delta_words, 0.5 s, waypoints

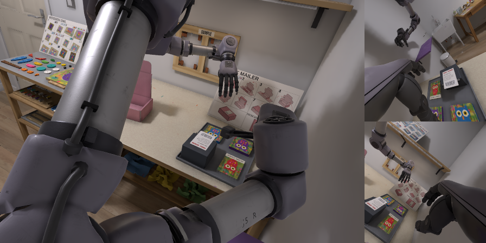R 231 306 426, 20 86 46, 35 -50 79, 47, tips 15 15 124, 23 77 125, 5 78 125, -11 40 66, -27 38 59. L 230 419 879, 7 96 -25, 14 24 96, 96, tips 15 22 118, 26 -109 121, 5 -112 122, -17 -112 119, -41 -107 99. Base. Camera 676, 7 56 82, 99 -12 0

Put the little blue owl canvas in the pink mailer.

R right 0 tipaway 0t500500500i500499500m500499500r500500499l500500500 L right 2 down 112 away 6 tipaway 13 cw 25 tipright 1t500496502i500498500m500500500r500500500l500500500 B500500500
